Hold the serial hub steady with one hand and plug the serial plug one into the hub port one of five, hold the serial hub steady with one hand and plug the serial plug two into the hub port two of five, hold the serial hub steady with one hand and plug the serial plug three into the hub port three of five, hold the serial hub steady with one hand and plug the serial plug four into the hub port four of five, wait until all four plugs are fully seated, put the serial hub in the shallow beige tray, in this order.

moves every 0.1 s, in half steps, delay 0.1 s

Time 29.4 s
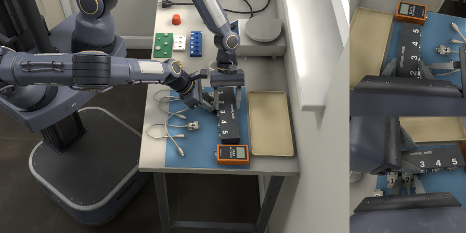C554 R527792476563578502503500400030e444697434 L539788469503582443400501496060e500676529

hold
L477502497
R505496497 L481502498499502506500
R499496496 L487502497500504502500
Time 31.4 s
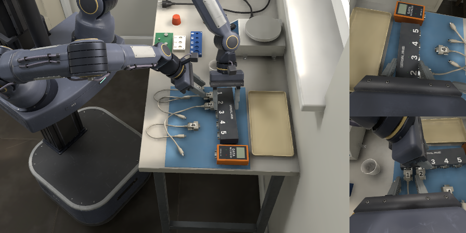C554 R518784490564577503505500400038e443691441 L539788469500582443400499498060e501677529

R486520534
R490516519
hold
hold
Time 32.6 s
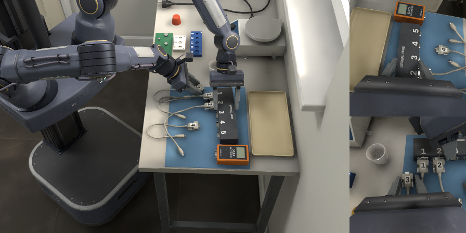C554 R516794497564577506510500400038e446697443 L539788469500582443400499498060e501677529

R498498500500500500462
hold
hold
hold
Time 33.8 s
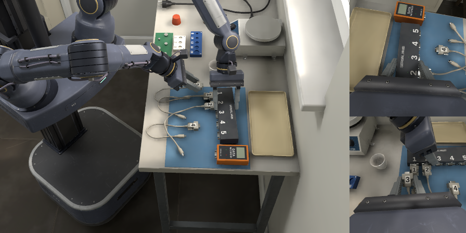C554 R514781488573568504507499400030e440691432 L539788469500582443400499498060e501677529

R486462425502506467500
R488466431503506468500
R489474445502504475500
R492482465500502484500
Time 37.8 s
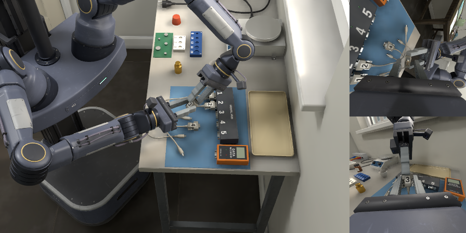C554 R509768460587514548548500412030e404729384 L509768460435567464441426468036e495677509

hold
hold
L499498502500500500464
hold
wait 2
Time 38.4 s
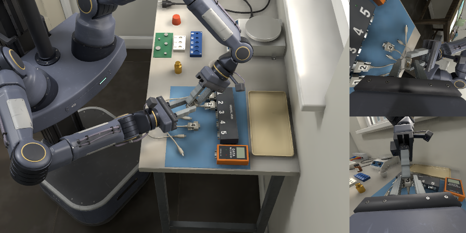C554 R509768460587514548548500412030e404729384 L508769460435567464442426468021e495677509

L498498500
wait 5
R499498502 L499498502
hold
hold
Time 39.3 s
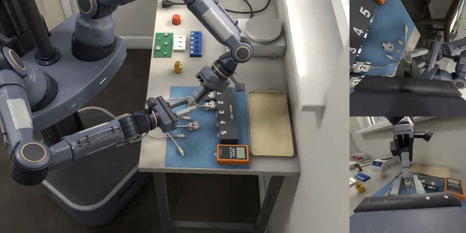C554 R509768460587514548548500412030e404729384 L508769460435567464441426468015e495677509

hold
R499498502500500500518
hold
hold
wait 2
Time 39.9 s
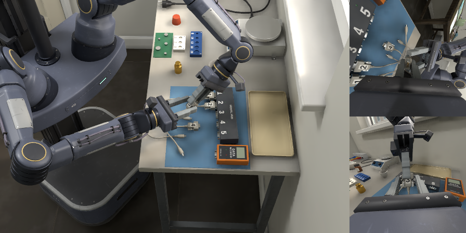C554 R509768460587514548548500412048e405728384 L509769460435567464441426468015e495677509

hold
L498498500492508494500
L498498500472530484500
L500498502450550473500
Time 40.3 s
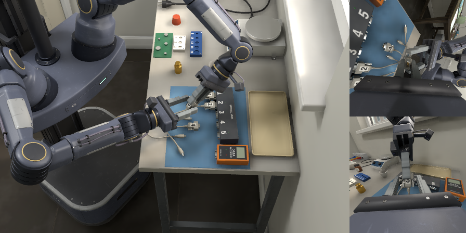C554 R509768460587514548548500412048e405728384 L508769460435567465435427481015e495677510

L500500502436564466500
L498498500431570463500
L498498500431572461500
L498498500429572462500
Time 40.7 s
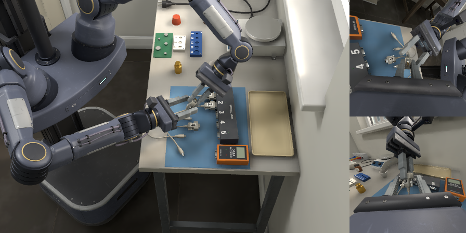C554 R509768460587514548548500412048e405728384 L509769460435567465426455550015e498678516

L498498500429574462500
L498498500431572461500
L498498500429574462500
L499498502430572463500
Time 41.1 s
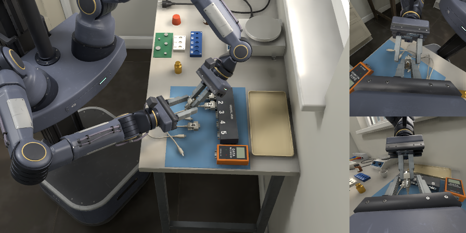C554 R509768460587514548548500412048e405728384 L508769460435567465464513592015e501680522

L498498500429572462500
L498498500431572461500
L498498500431572463500
L498500500431572463500
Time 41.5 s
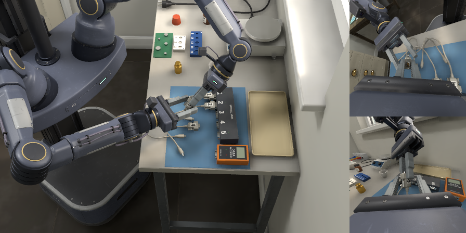C554 R509768460587514548548500412048e405728384 L509769460435567465524563574015e504683528

L498500500436566466500
L498498500448552473500
L498498500474524486500
L498498500493506496500
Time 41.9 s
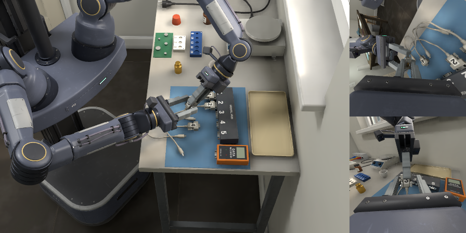C554 R509768460587514548548500412048e405728384 L509769460435567464558574533015e506685532

hold
R498500500500500500460
R498500500500500500460
R498498500500500500460
hold
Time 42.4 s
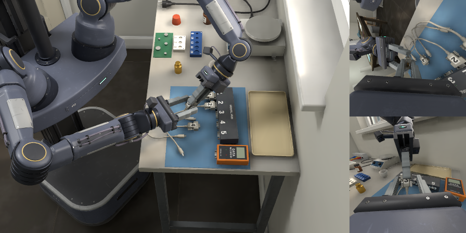C554 R509768460587514548548500412048e405729384 L509769460435567464559574533015e506685532

R496498501500500500460
R499498496500502500490
R499498496500502500490
R501498496500502500490
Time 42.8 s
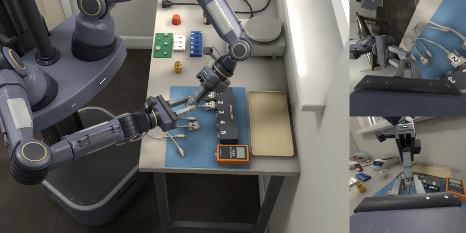C554 R509768461586514548549500413030e405728384 L509769460435567464559574533015e506686532

hold
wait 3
L497500503500500500515
hold
hold
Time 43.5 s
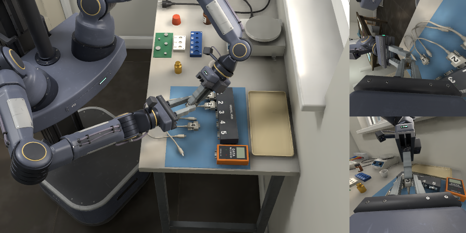C554 R509768461586514548549500413030e405728384 L509769460435567464558574533015e506686532

hold
hold
hold
L503492505
L517476512
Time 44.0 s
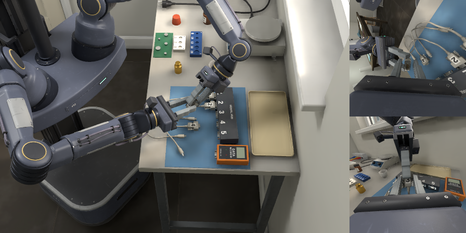C554 R509768460587514547548500412030e405728385 L509769460435567464558574533030e506685532

L531470517499502496500
L533480517498504490500
L530494513501496485540
L525506510512478489540
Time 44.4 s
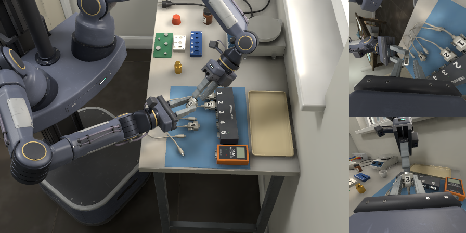C554 R509768460587514547548500412030e405728385 L515764463438570464562572531030e505683534

L523512509523462494540
L524516507527452500540
R497498505 L524516507527446502527
R500500508499506504500 L522514507528438506500
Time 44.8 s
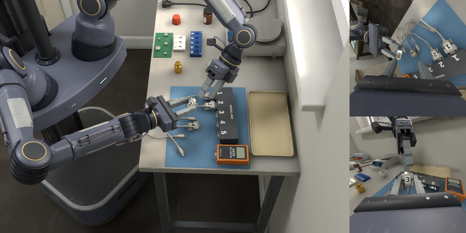C554 R509768460587514547548500412030e405728385 L521768465452578460550562560072e502678534

R503502512498516509500 L522514507529428511500
R504504516497522513500 L525514508528420516500
R504506516495526515500 L524514507527414518500
R504506516494526516500 L524514507522412522500
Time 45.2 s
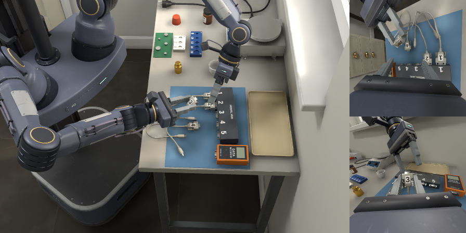C554 R510769463591522536537502407030e416712392 L527771467468584455501547588078e498672532

R504506516494528518500 L524514507519408526500
R504506516494528518500 L524512507512410526500
R502506516495526515500 L524512507508416525500
R500506516495524515500 L522514505502420524500
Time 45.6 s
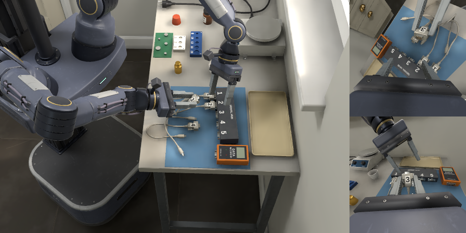C554 R511771466592534516517501401030e428700406 L533774468485585449436531570078e495670531

R499504515497522515500 L520516506497426523500
R498502511498516511500 L518520506495432522500
R499500506498510507500 L513526503497440523500
R499500502 L506534501499444529500
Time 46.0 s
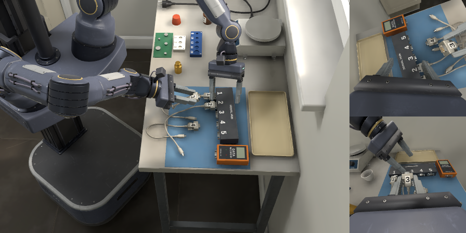C554 R512772469590543503503500400030e433696414 L538779469499582443404516525078e496671531

L502532500499454529500
L500516502499478515500
hold
L496496501500500500500
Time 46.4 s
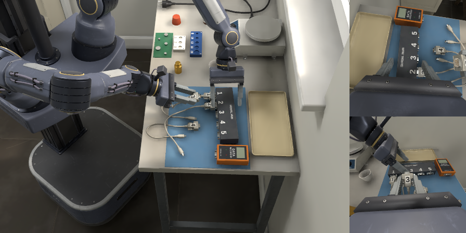C554 R512772469590544501502500400030e433696415 L539784469501582443400500498078e498673529

hold
L498498499
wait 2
R498498499e502496501 L498498499
Re502496501
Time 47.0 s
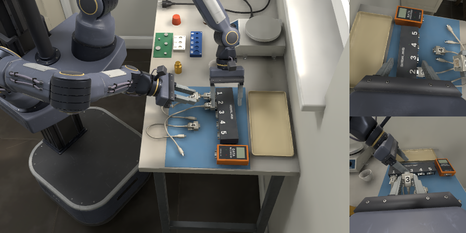C554 R512772469590544501502500400030e433695415 L538784469501582443400500499078e498673529

R498498499 L498498499
hold
hold
L498508499
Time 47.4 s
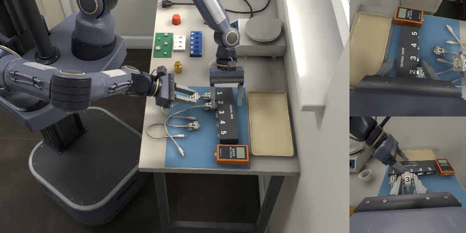C554 R512772469590544501502500400030e433695415 L538784469501582443400500499078e498673529

L498518499
L498520499
L500514498
L498508499
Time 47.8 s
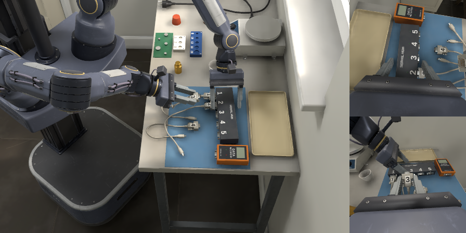C554 R512772469590544501502500400030e433695415 L538788469501582443400500499078e500676528

hold
hold
L498496500500500500460
L498496500500500500460
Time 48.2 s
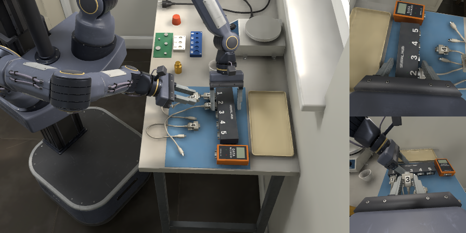C554 R512772469590544501502500400030e433695415 L538789469501582443400500499078e501676528

L498498500500500500460
hold
L498498500500500500460
L498498499500500500460
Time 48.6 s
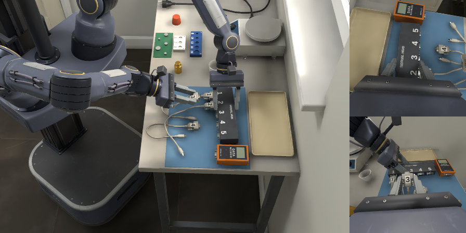C554 R512772469590544501502500400030e433695415 L539789469501582443400500499060e501676528

L498498499500500498490
L498498499500500498490
L498498499500500500490
hold
